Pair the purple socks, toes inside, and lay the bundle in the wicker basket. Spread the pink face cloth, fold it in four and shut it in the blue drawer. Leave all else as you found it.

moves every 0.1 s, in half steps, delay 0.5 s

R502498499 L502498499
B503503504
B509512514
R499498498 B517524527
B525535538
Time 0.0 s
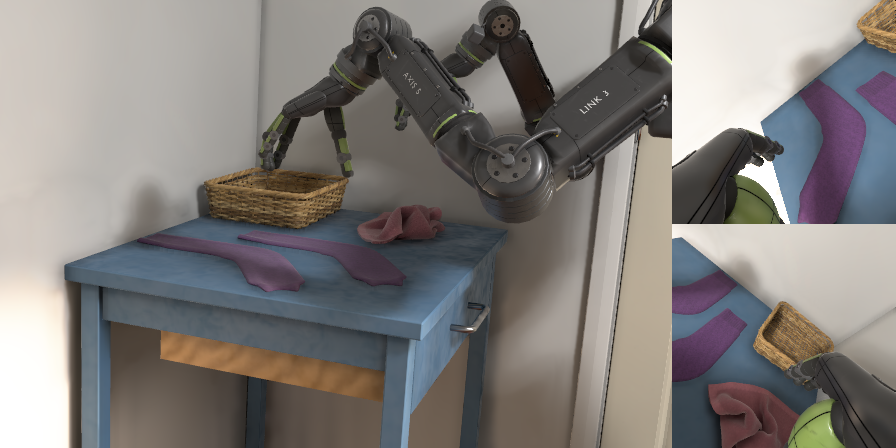C512 R549541661500600500406500535096t515488623i521606624m504606625r487607622l472604602e617550670 L497551580500600500594500465096t515512623i521394624m504394625r487393622l472396602e561542522

B530543547
B533547552
B534549554
B532546551
B527540544
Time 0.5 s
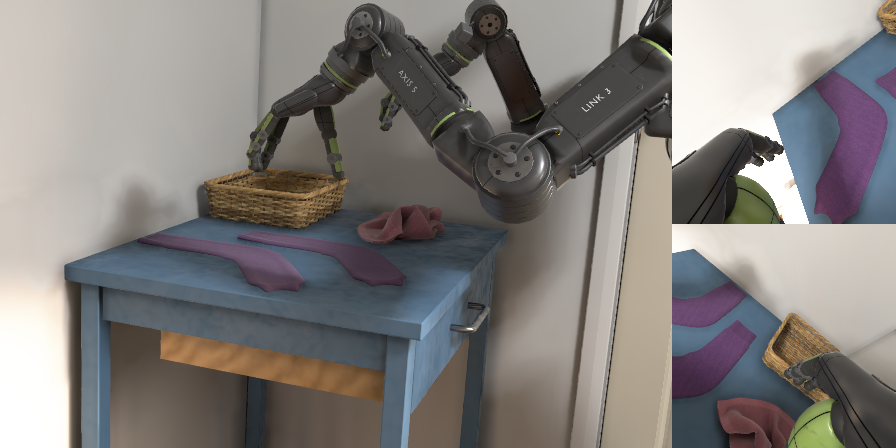C512 R534541648499600500404499528096t515488623i521606624m504606625r487607622l472604602e601550661 L489550563500600499596500472096t515512623i521394624m504394625r487393622l472396602e556542509

B521531535
B514520524
B506509511
hold
hold
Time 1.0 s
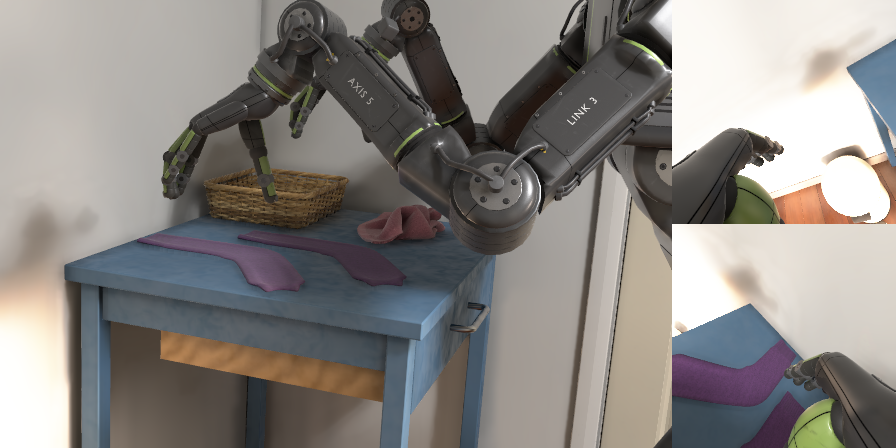C512 R498541604500600501400500509096t515488623i521606624m504606625r487607622l472604602e563550632 L470551513501600500600499491096t515512623i521394624m504394625r487393622l472396602e547542474

hold
hold
hold
hold
hold
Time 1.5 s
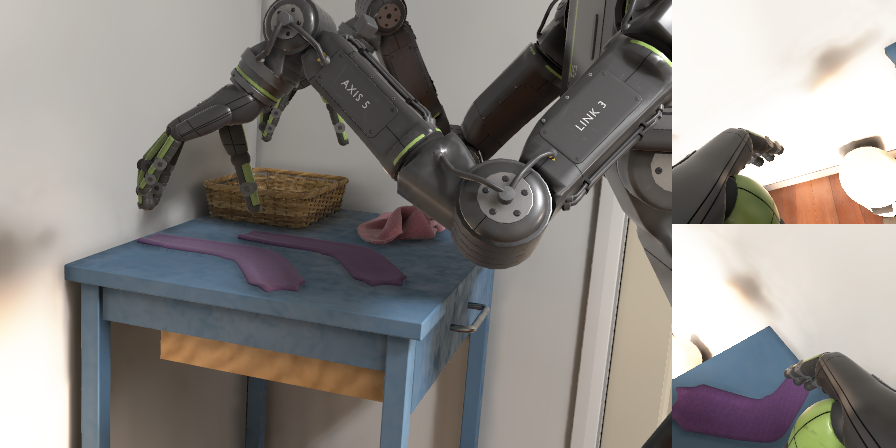C512 R494541596500600500400500505096t515488623i521606624m504606625r487607622l472604602e556550625 L469550503500600500600500495096t515512623i521394624m504394625r487393622l472396602e547542467

hold
L504496504
R500498502t500504501i500496501m500495500r500495500l500497502 Lt500496501i500504501m500505500r500505500l500503502
R490506503t500512501i500488501m500488500r500488500l500491505 L506504513500508500500t500489501i500512501m500512500r500512500l500509505
R476516505t500510501i500486501m500488500r500488500 L510512531500516500500i500514501m500512500r500512500
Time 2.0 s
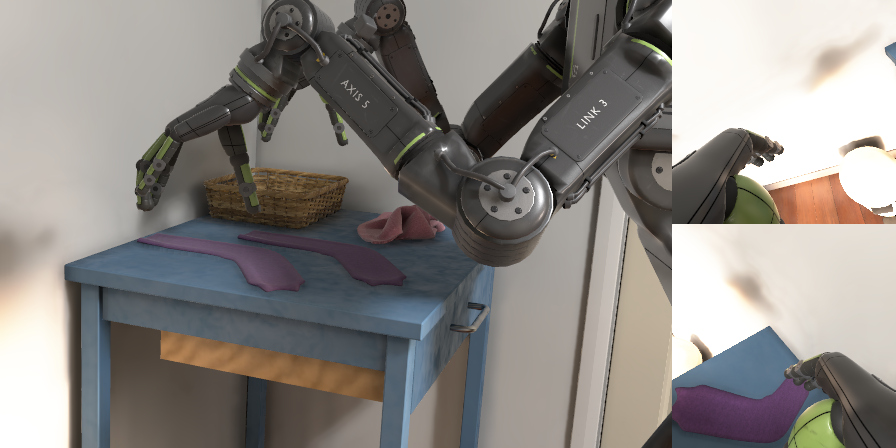C512 R493541595500600500400500505096t515488623i521606624m504606625r487607622l472604602e555550625 L468551502501600500600499496096t515512623i521394624m504394625r487393622l472396602e547542466

R457528511t500513500i500489500m500488500r500488500l501491504 L519524556500530502500t500487500i500511500m500512500r500512500l501509504
R441538515t500512500i500489500m500488500r500488500l501490503 L527532579500540502500t500488500i500511500m500512500r500512500l501510503
R432544518t500512500i500489500m500488500r500488500l501490502 L530536589500546502500t500487500i500511500m500512500r500512500l501510502
R430546518t500512500i500489500m500488500r500488500l500487501 L531538593500548502500t500487500i500511500m500512500r500512500l500513501
R430546518t500504500i500499500m500499500r500495500l500495500 L531538591500548502500t500496500i500501500m500501500r500505500l500505500
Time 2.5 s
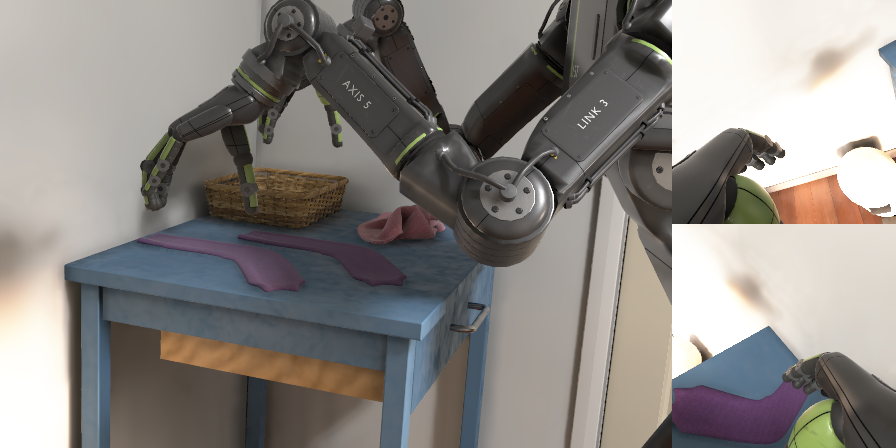C512 R490543595500600500400500505082t515498624i521594626m504596625r488596622l472597606e556550625 L469552505501600500599499490083t515503624i521406626m504404625r488404622l472403606e547543467

R427546516t501517498i500493499m500496499r500496500l500495500 L533538591502548502500t501483498i500508499m500504499r500505500l500505500
R427546516t500503500i500496500m500496500r500497500l500497500 L532538589502546500500t500497500i500504500m500504500r500503500l500503500
R427548516498500502500t500502500 L531538591502548500500r500503500
R427546516t500505500i500496500m500499500 L531536591502548502500t500494499i500504499m500502500
R429546514t500499500i500499500m500499500e466464500 L530538589502546502500t500502500i500500499m500501500
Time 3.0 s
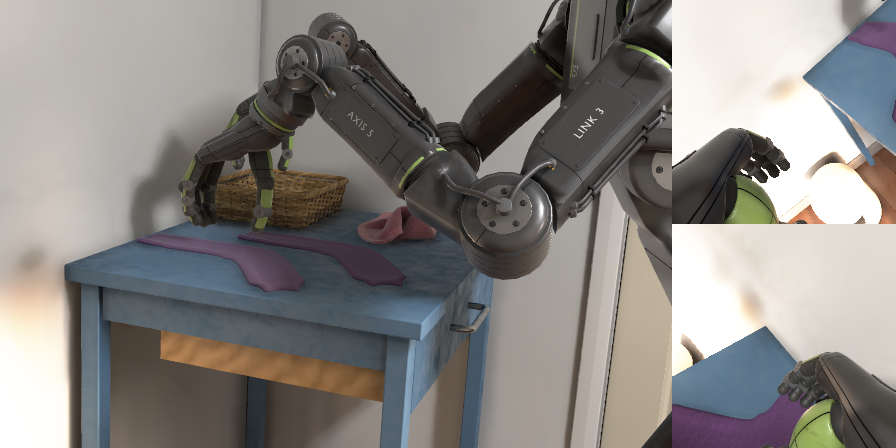C512 R472556600501600500400501505051t515514624i521579626m504580625r488579622l473581609e554548625 L476563529499600500586501449050t515485624i521421626m504420625r488421622l473419609e549547473

R431544514i500501500e460456499 L530536589502546502500i500499500
R432542518500500502500i500502500 L528534585502544502500
R447532510 L524526566502536500500
R464520506 L517518542502524500500
R484508502 L510508521500512502500
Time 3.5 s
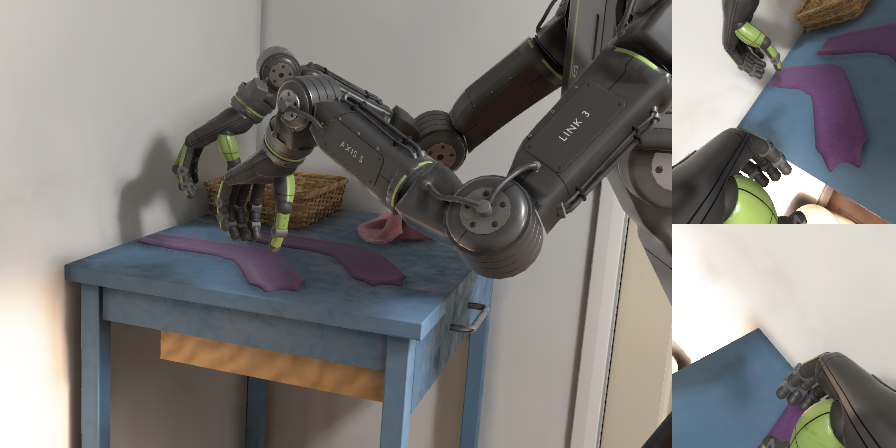C512 R452570605501600500400501504037t515523624i521574625m504577625r488576622l473578609e546542623 L484574554499600502555502417037t515477624i521427625m504424625r488424622l473422609e548549482

hold
R502496498
hold
hold
hold
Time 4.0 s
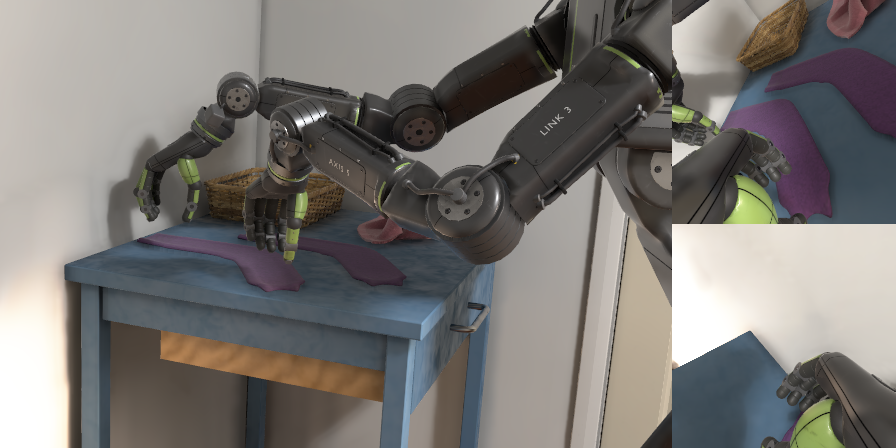C512 R439578608501600500400501504042t515519624i521575625m504576625r488576622l473578609e538533619 L489581570499600503529503404043t515482624i521424625m504424625r488424622l473422609e545548492

hold
R504494498
L504496498
hold
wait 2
L502506498500498500500
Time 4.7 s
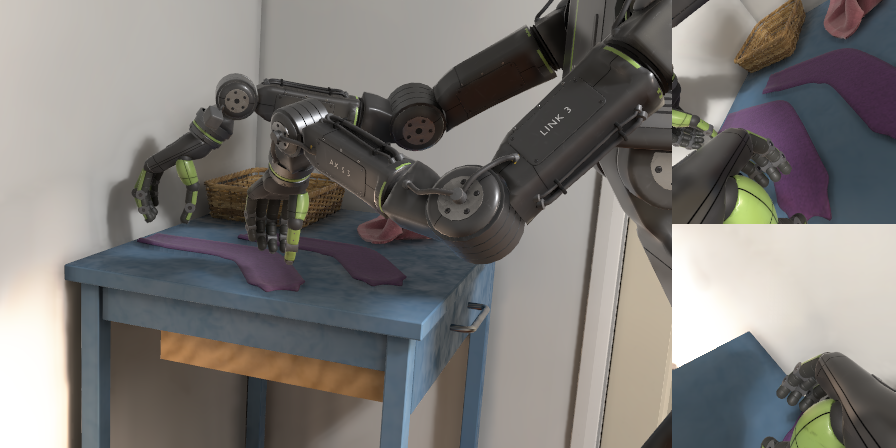C512 R439578608500600500400500504042t515519624i521575625m504576625r488576622l473578609e538533619 L489581570499600503529503404043t515482624i521424625m504424625r488424622l473422609e545548492

L504524498502492500500
L504538498502486498500
L504542496500484500500
L504534498500488500500
L504518500
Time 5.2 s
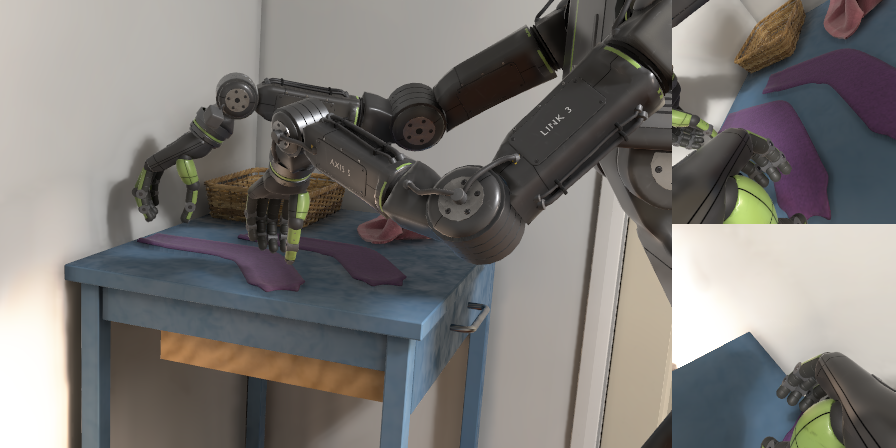C512 R439578608500600500400500504042t515519624i521575625m504576625r488576622l473578609e539533619 L490581570499600503530503405043t515482624i521424625m504424625r488424622l473422609e545548492

L502506500
L502504500
L502502500t500496500i500505500m500505500r500505500l500504500
hold
L500498500t500496500i500505500m500505500r500505500l500504500
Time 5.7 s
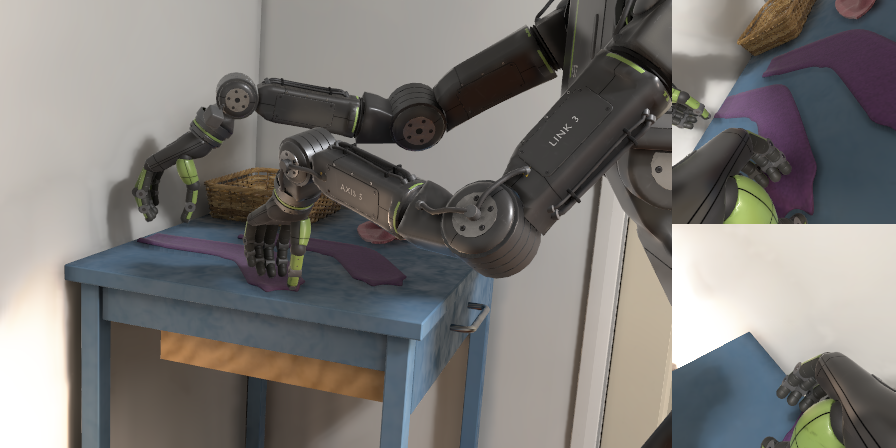C512 R439578608500600500400500504042t515519624i521575625m504576625r488576622l473578609e538533619 L490591569499600503540503408043t515482624i521424625m504424625r488424622l473422609e550552492

L500498502t500496500i500505500m500505500r500505500l500504500
Li500505500m500505500r500505500l500505500
L500500500t500497500i500505500m500505500r500505500l500505500
L500502500t500496500i500505500m500505500r500505500l500505500
L502504502i500505500m500505500r500505500l500505500
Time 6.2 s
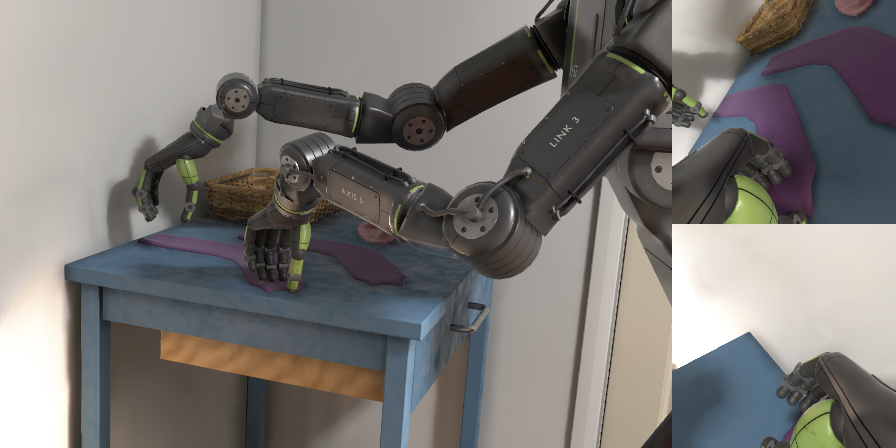C512 R439578608500600500400500504042t515519624i521575625m504576625r488576622l473578609e538533619 L490592570499600503539503408034t515478624i521429625m504429625r488429622l473426609e550552492

Lt500496500i500505500m500505500r500505500l500505500
L502504500t500495500i500505500m500505500r500505500l500505500
R502496500 L500504500t500495500i500505500m500505500r500505500l500505500
L500506502t500494500i500506500m500505500r500505500l500506500
Lt500494500i500506500m500505500r500505500l500506500
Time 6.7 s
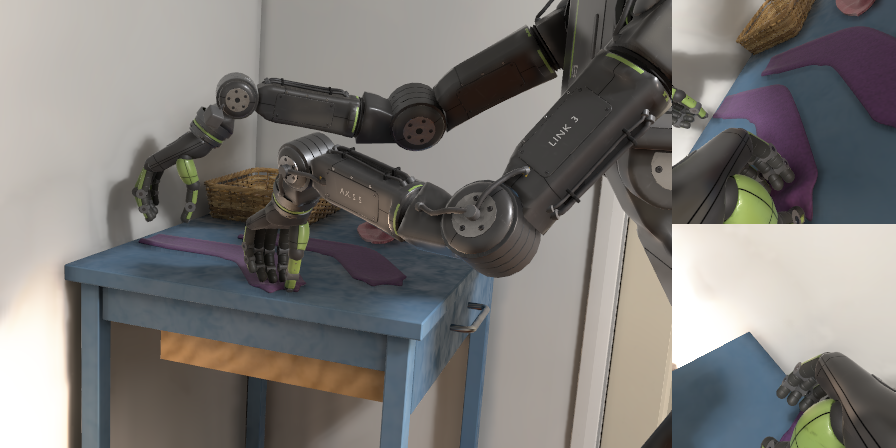C512 R439578608500600500400500504042t515519624i521575625m504576625r488576622l473578609e538533619 L490592571499600504539504408023t515474624i521437625m504437625r488437622l472434609e550552493

L502504500t500494500i500506500m500505500r500505500l500506500
Lt500493500i500506500m500505500r500506500l500506500
L502504500t500493500i500506499m500505500r500506500l500506500
Lt500493500i500506499m500505500r500506500l501505500
L502506500t499492499m500505500
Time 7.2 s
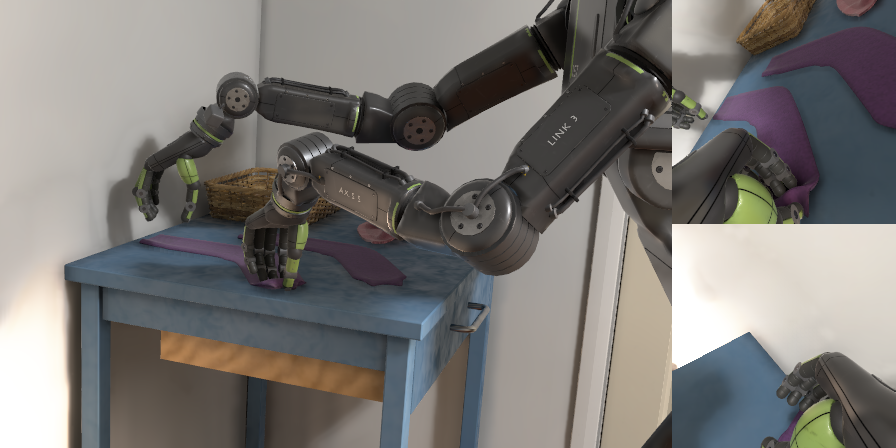C512 R439578608500600500400500504042t515519624i521575625m504576625r488576622l473578609e538533619 L489592571499600503539504408011t515470625i521444626m504444625r488444622l472442609e549552493

Lt499491499i500502500m500502500
L504506500t501479492i499510496m500505497
Lt504462482i497520491m501509494
Lt507450469i496527485m502514491
Lm501513493
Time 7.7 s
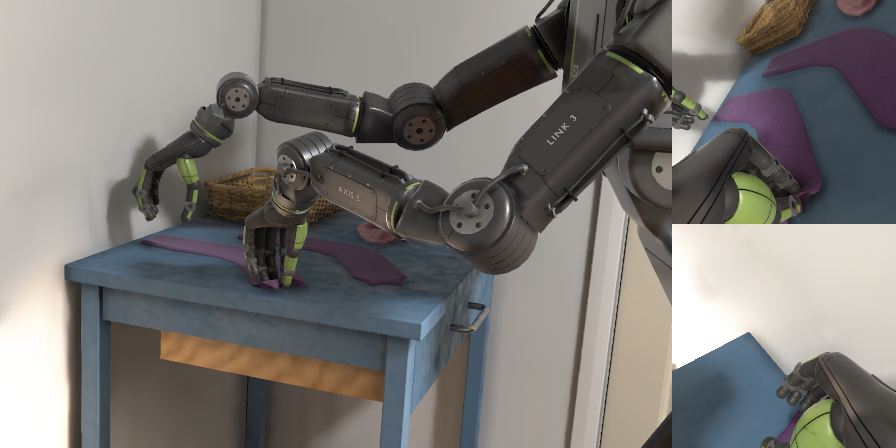C512 R439578608500600500400500504042t515519624i521575625m504576625r488576622l473578609e538533619 L489591572499600503539504408000t515465626i521450626m504451626r487453622l473450610e549551494

Lt506451470
hold
hold
hold
hold
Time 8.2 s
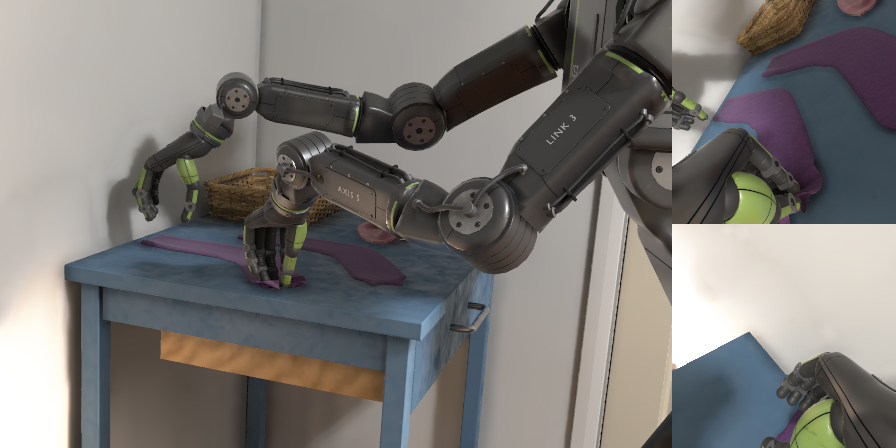C512 R439578608500600500400500504042t515519624i521575625m504576625r488576622l473578609e538533619 L489591572499600503539503408000t516462626i522450626m504454624r488454622l473451610e549551494

L506498495
L509490493
R502498498500498500500 L515480486
R504498498 L521474475500498500500
R504500498500494500500 L534480462500496500500
R506502497500492500500 L547490450500494500500
R504504498500490502500 L550496444500494500500
R504506498500490502500 L548498446500494500500
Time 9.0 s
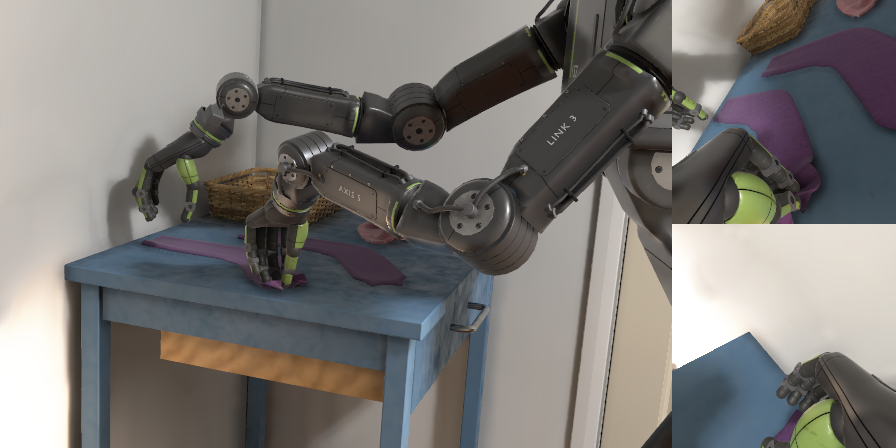C512 R439578608500600500400500504042t515519624i521575625m504576625r488576622l473578609e538533619 L490590571499600503539503408000t516462625i522449626m505454624r488454622l473451610e550552492

R504504500502492500500 L537500457500496500500
R504502500 L527500471500498500500
R502500500500498500500 L514498484
hold
R502496500
